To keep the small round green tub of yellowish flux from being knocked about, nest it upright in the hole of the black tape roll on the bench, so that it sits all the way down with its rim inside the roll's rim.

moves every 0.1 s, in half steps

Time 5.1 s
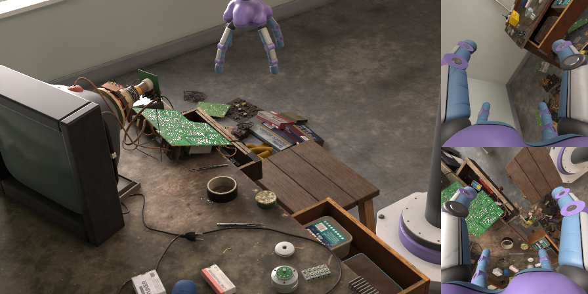C535 R501731690500600500558500418196t500390679i609500679m500609679r391500679 L668755554421532448454526585196t500610679i610500679m500390679r390500679

Rt500501500i499500500m500499500r501500500
R501502488498508502500t500512500i488500500m500488500r512500500
R501506472494522504500
R502510452492538504500t500510500i489500500m500489500r511500500
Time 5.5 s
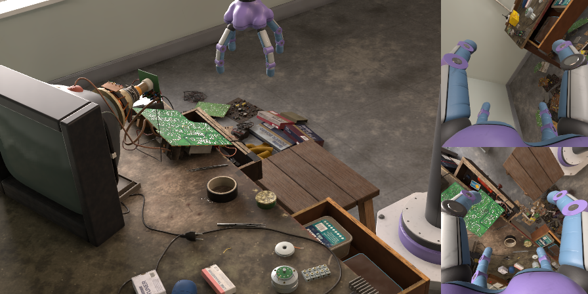C535 R501732686498600497548498412177t500401679i598500679m500598679r402500679 L668755554421532448454526585196t500610679i610500679m500390679r390500679

R503514436488552505500t500506499i490500499m500490499r510500499
R504518426484560505500t500505500i489500500m500489500r511500500
R504518428482562505500t500505500i489500500m500489500r511500500
R503518430482560503500t500507500i495500500m500495500r505500500
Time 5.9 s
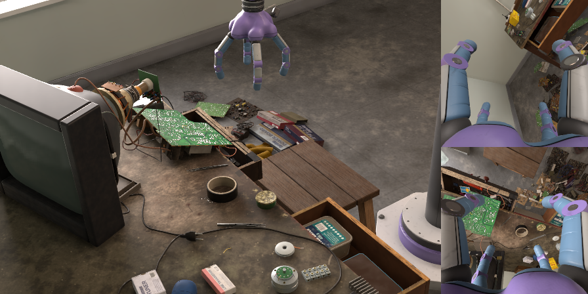C535 R502736670492599488506488401159t500408679i586500679m500586679r414500679 L668755554421532448454526585196t500610679i610500679m500390679r390500679

R503518430482560503500t500508500i496500500m500496500r504500500
R503518432480560501500t500508500i497500500m500497500r503500500
R503518434478560501500t500505501i485500500m500486500r515500500
R503520436476558499500t500502500i498500500m500498500r502500500
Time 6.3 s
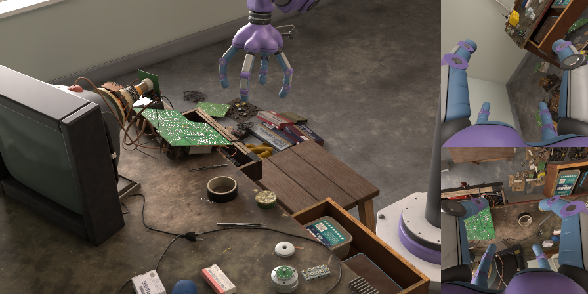C535 R502739657486597480468477408146t500416679i581500679m500582679r419500679 L668755554421532448454526585196t500610679i610500679m500390679r390500679

R503520438474558497500t500504500i492500500m500491500r508500500
R503520442474558495500t500501500i506500500m500506500r494500500
R503522442474558493500
R503524444472556493500t500499500
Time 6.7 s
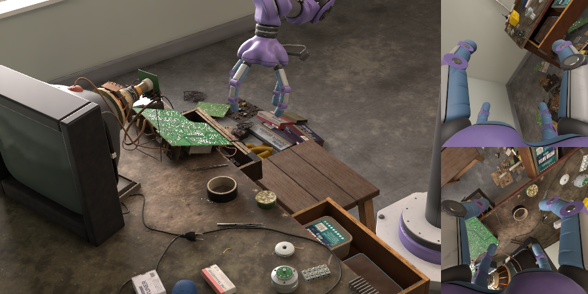C535 R503744642479593469428464440144t500418679i581500679m500581679r419500679 L668755554421532448454526585196t500610679i610500679m500390679r390500679

R501522446470556493500
R501522448470554491500
R503524448469554488500
R502524450469554486500
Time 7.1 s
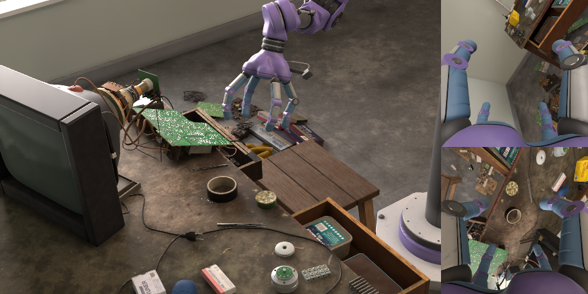C535 R503749631472587460409463483146t500418679i582500679m500583679r418500679 L668755554421532448454526585196t500610679i610500679m500390679r390500679

R502526454467552484500
R502526454467550484500
R502526456465550482500
R502528458465550480500
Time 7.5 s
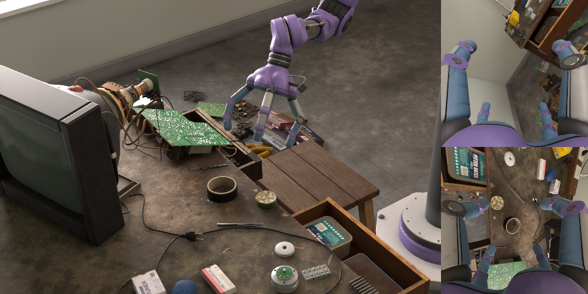C535 R504753621468582452406475521146t500418679i582500679m500583679r418500679 L668755554421532448454526585196t500610679i610500679m500390679r390500679

R500528460465548480500
R500528462463546480500
R502528464461546478500
R502530466461546476500
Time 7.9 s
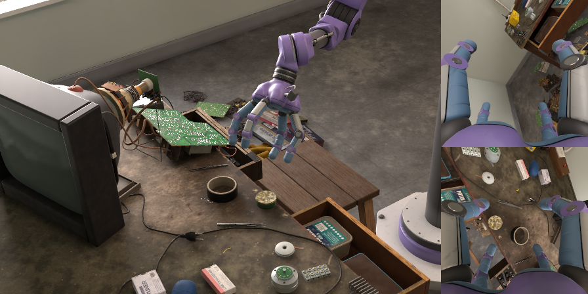C535 R504759611461573443420505560146t500418679i582500679m500583679r418500679 L668755554421532448454526585196t500610679i610500679m500390679r390500679

R502530466461544476500
R502530468461542476500
R501532472459540474500
R501528476461536474500
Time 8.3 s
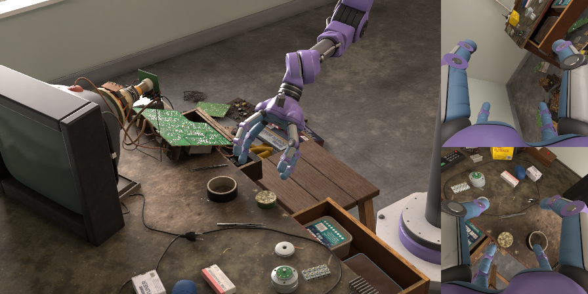C535 R504765604456564436446538575146t500418679i582500679m500583679r418500679 L668755554421532448454526585196t500610679i610500679m500390679r390500679

R499526480469528478500
R499520486477520485500
R500514490483514489500
R500508496488510493500
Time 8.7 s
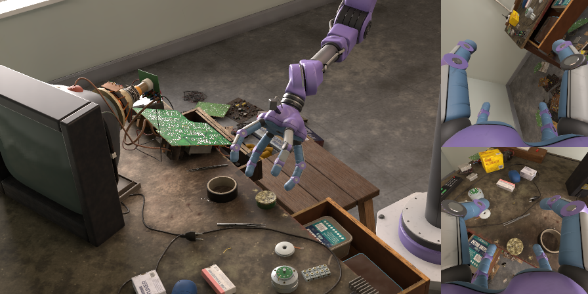C535 R504769601454558433463556574146t500418679i582500679m500583679r418500679 L668755554421532448454526585196t500610679i610500679m500390679r390500679

R500504498494506496500
hold
hold
R500500500500500500500
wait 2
R498524504t500509500i494500500m500494500r506500500
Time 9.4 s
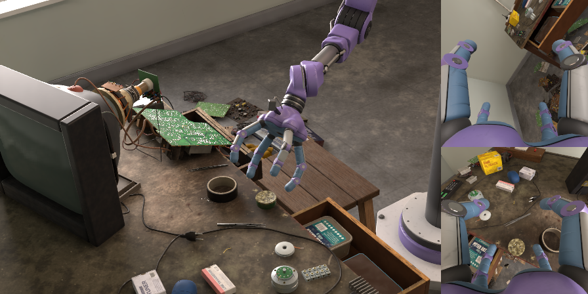C535 R504769601454558433465558574146t500418679i582500679m500583679r418500679 L668755554421532448454526585196t500610679i610500679m500390679r390500679

R496550508t500514500i489500500m500489500r511500500
R498564508i489500500m500489500r511500500
R498562506i489500500m500489500r511500500
R500556504t500506500i488500500m500488500r512500500
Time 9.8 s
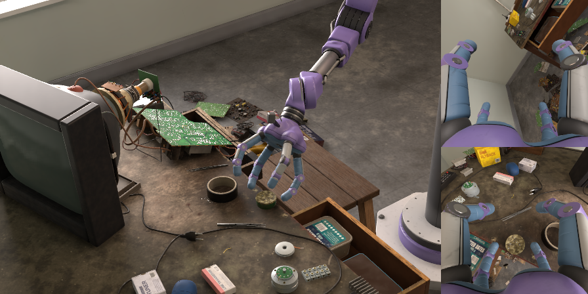C535 R503781602454558433465558574121t500431679i571500679m500572679r429500679 L668755554421532448454526585196t500610679i610500679m500390679r390500679

R500544502t500510500i488500500m500488500r512500500
R500526502t500511500i488500500m500488500r512500500
R500512500t500512500i488500500m500488500r512500500
R500504500t500513500i487500500m500487500r513500500
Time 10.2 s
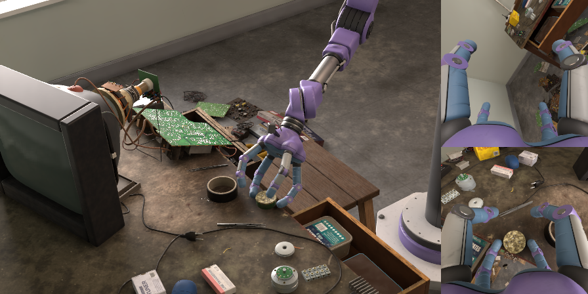C535 R503787603454558433465558574096t500443679i557500679m500558679r443500679 L668755554421532448454526585196t500610679i610500679m500390679r390500679

Rt500513500i487500500m500487500r513500500
Rt500512500i487500500m500487500r513500500
Rt500501499i497500499m500497499r503500499
Rt500500498i497500498m499495497r505501497
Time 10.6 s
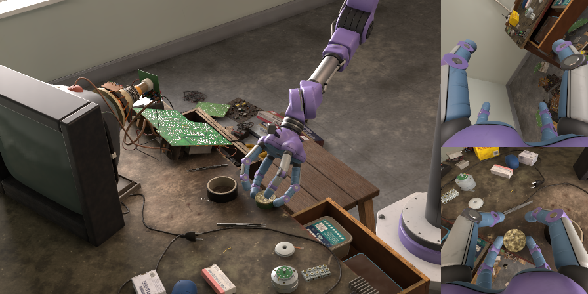C535 R503788603454558433465558574072t500457679i543500679m502548680r453498680 L668755554421532448454526585196t500610679i610500679m500390679r390500679

Rt500499498i499500498m498495497r505502497
hold
hold
R498486500
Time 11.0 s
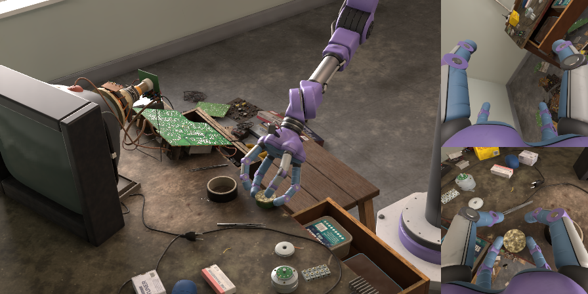C535 R503787603454558433465558574072t500455677i543500677m503547678r453498678 L668755554421532448454526585196t500610679i610500679m500390679r390500679

R494472504
R484458509
R467454516
R447456525
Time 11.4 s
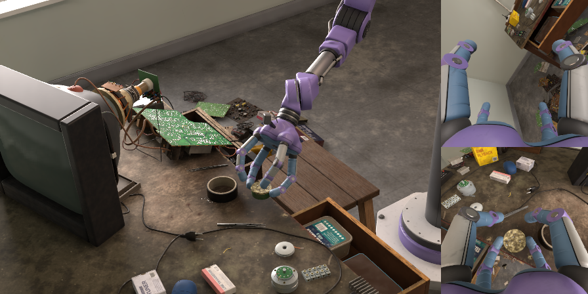C535 R501781604454558433465558574072t500455677i543500677m503547678r453498678 L668755554421532448454526585196t500610679i610500679m500390679r390500679

R432464535498498500500
R424478540
R422488540500498500500
R432498533
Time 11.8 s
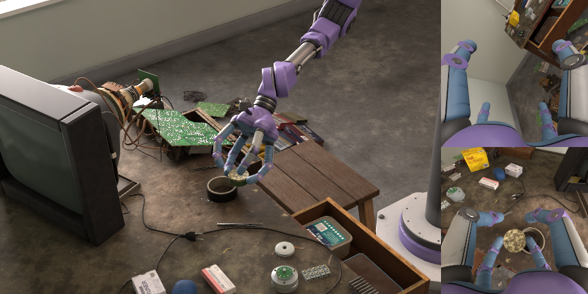C535 R486775611454557432464558573072t500455677i543500677m503547678r453497678 L668755554421532448454526585196t500610679i610500679m500390679r390500679

R447502527
R465506520
R477506513
R488506505
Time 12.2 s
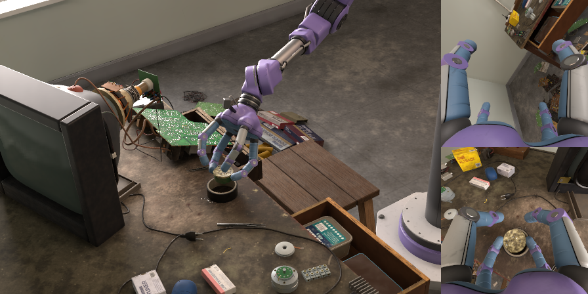C535 R476775616455558432464558573072t500455677i543500677m503547678r453497678 L668755554421532448454526585196t500610679i610500679m500390679r390500679

R494502502
R498502502
hold
hold
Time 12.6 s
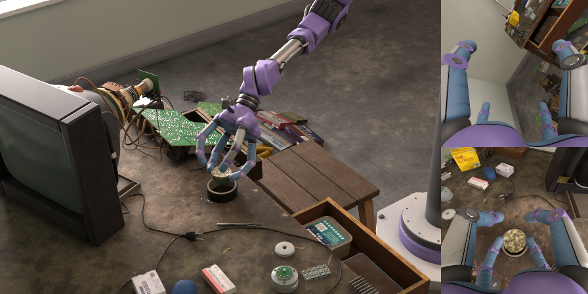C535 R475776617454557432464558573072t500455677i543500677m503547678r453497678 L668755554421532448454526585196t500610679i610500679m500390679r390500679

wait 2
R496506496
R494514494
R494522494
R498526498
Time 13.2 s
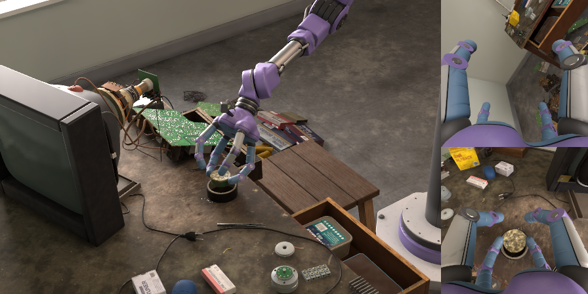C535 R474779616454558432464558573072t500455677i543500677m503547678r453497678 L668755554421532448454526585196t500610679i610500679m500390679r390500679

R500522498
R500516498
R500510500
R500506500
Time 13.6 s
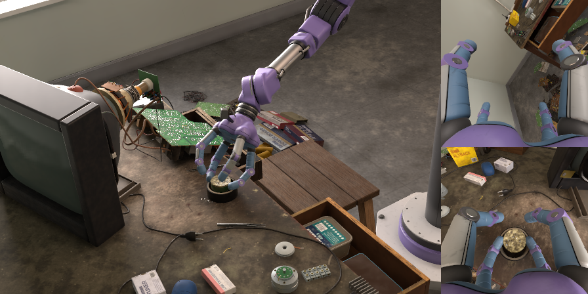C535 R474782616454557432464558573072t500455677i543500677m503547678r454497678 L668755554421532448454526585196t500610679i610500679m500390679r390500679

hold
Rm497496499
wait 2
R498498498r503503499
R496494496t500496501i504500501m497500500r499503500
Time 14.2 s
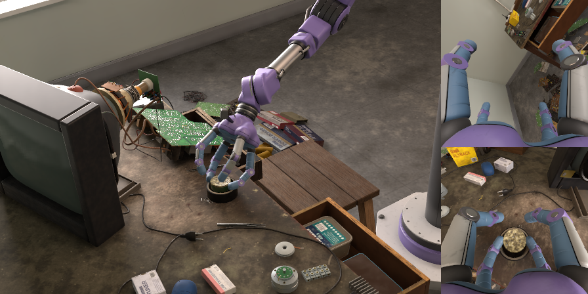C535 R473782616454558432464558573072t500455677i543500677m503547678r454497678 L668755554421532448454526585196t500610679i610500679m500390679r390500679

R494484494t500489501i512500501m497508500r491503500
R496480496t500484502i518500502m497514501r486503501
R500486500t500487501i516500501m498513501r486502501
hold
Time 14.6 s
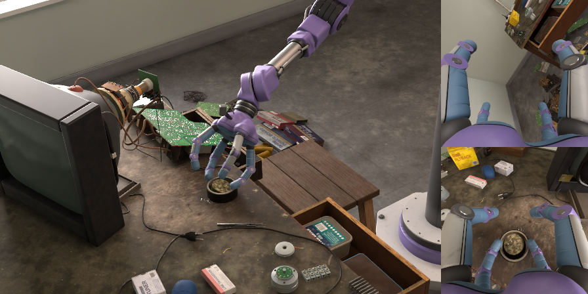C535 R473779615454558432464558573100t500440679i559500679m500560679r440500679 L668755554421532448454526585196t500610679i610500679m500390679r390500679

R500500500i504500500m500504500r496500500
hold
R500496500t500494500i505500500m500505500r495500500
R500476502t500483500i517500500m500517500r483500500
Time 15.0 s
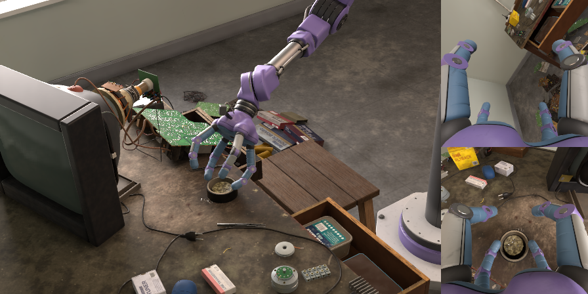C535 R473779615454558432464558573109t500436679i563500679m500564679r436500679 L668755554421532448454526585196t500610679i610500679m500390679r390500679

R502452504t500472500i529500500m500528500r472500500
R508430510t500465500i536500500m500536500r464500500
R513418519t500470500i534500499m500534499r466500499
R521416529t500480499
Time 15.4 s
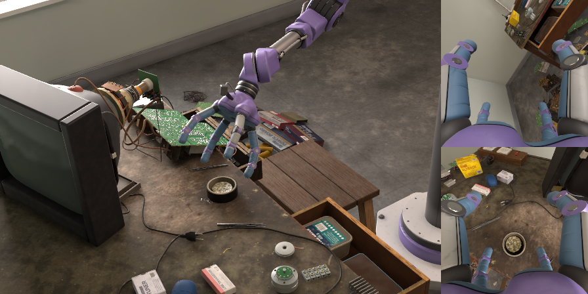C535 R475766617454557432464558573180t500400680i599500680m500599680r401500680 L668755554421532448454526585196t500610679i610500679m500390679r390500679

R524422537t500490499
R524442537
R521462529
R511482517
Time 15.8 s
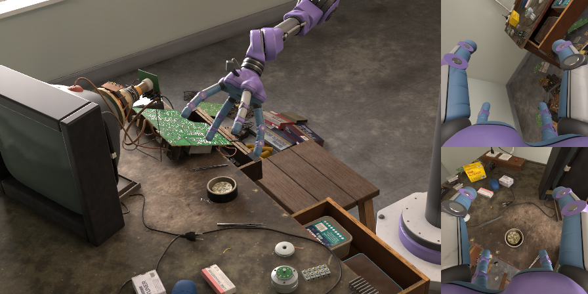C535 R480752625454557432464558573196t500390679i610500678m500610679r390500678 L668755554421532448454526585196t500610679i610500679m500390679r390500679

hold
hold
R500498498
hold
hold
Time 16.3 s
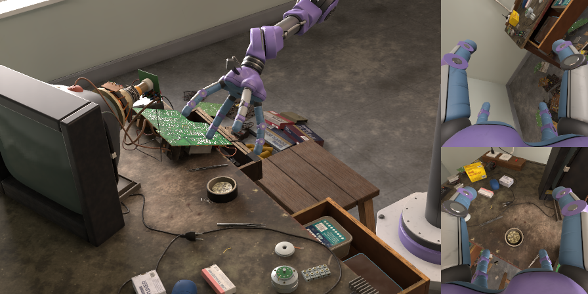C535 R480752625454558432464558573196t500390679i610500678m500610679r390500678 L668755554421532448454526585196t500610679i610500679m500390679r390500679

hold
hold
hold
hold
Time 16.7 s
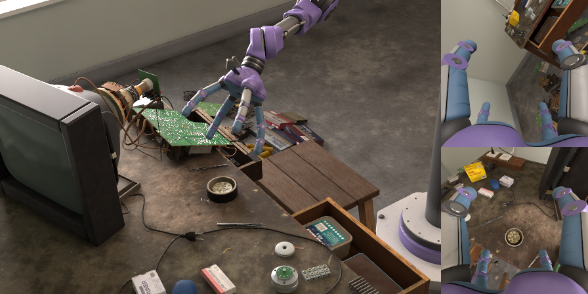C535 R480752625454558432464558573196t500390679i610500678m500610679r390500678 L668755554421532448454526585196t500610679i610500679m500390679r390500679

hold
hold
hold
hold
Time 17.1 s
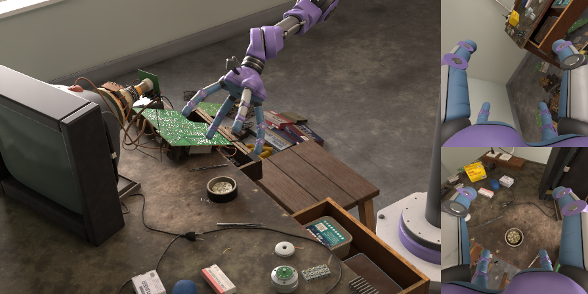C535 R480752625454558432464558573196t500390679i610500678m500610679r390500678 L668755554421532448454526585196t500610679i610500679m500390679r390500679

done
